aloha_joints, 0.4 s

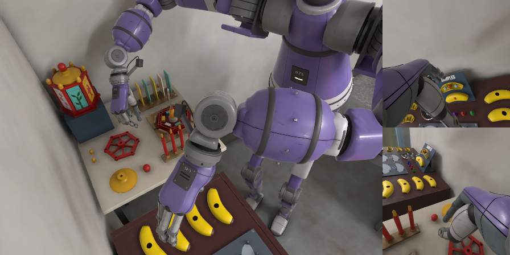R joints 138 91 -143 95 128 -40 -32, 402 -398 953, -13 34 -93, 95 32 -1, 5, tips 15 32 124, 16 61 125, 7 43 73, -10 40 65. L joints 110 16 -84 80 -123 81 -115, 605 -7 1112, 0 0 -100, -100 0 0, 96, tips 15 12 123, 21 -106 124, 4 -106 125, -13 -107 122. Torso joints 488. Base. Camera 759 192 1632, -48 -46 -75, -61 79 -8
[1.924, 0.284, -1.462, 1.402, -2.139, 1.409, -2.008, 1.00, 0.015, 0.012, 0.123, 0.021, -0.106, 0.124, 0.004, -0.106, 0.125, -0.013, -0.107, 0.122, 2.414, 1.585, -2.499, 1.661, 2.228, -0.703, -0.553, 0.05, 0.015, 0.032, 0.124, 0.016, 0.061, 0.125, 0.007, 0.043, 0.073, -0.010, 0.040, 0.065, 0.488, 0.000, 0.000, 0.000]

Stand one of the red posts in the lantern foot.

[1.934, 0.286, -1.458, 1.407, -2.137, 1.415, -2.007, 1.00, 0.015, 0.012, 0.123, 0.021, -0.106, 0.124, 0.004, -0.106, 0.125, -0.013, -0.107, 0.122, 2.303, 1.540, -2.451, 1.947, 1.927, -0.500, -0.222, 0.10, 0.015, 0.028, 0.125, 0.015, 0.065, 0.126, 0.007, 0.043, 0.074, -0.010, 0.041, 0.066, 0.486, 0.000, 0.000, 0.000]
